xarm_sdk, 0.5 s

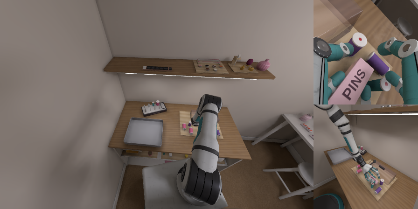R 483 -481 881, -3 -84 -54, -94 20 -26, 70, tips 0 -43 146, 40 -13 147, 25 34 147, -26 36 147, -42 -14 147. Base. Camera 22 169 1823, 67 -13 -73, -19 -98 0
arm.set_servo_cartesian([483.0, -480.8, 880.5, -154.5, -52.9, -123.0])
arm.set_gripper_position(377)
arm.move_thumb(0.0, -42.6, 146.4)
arm.move_index(40.4, -13.2, 146.6)
arm.move_middle(24.8, 34.3, 146.6)
arm.move_ring(-25.9, 35.9, 147.2)
arm.move_little(-41.9, -13.5, 147.1)
base.move(0.0, 0.0, 0.0)

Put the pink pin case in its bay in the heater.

arm.set_servo_cartesian([482.8, -481.1, 913.1, -154.5, -53.0, -123.0])
arm.set_gripper_position(363)
arm.move_thumb(0.0, -42.8, 146.1)
arm.move_index(40.2, -13.3, 146.7)
arm.move_middle(24.8, 34.4, 146.5)
arm.move_ring(-25.7, 30.5, 146.2)
arm.move_little(-37.9, -9.7, 146.5)
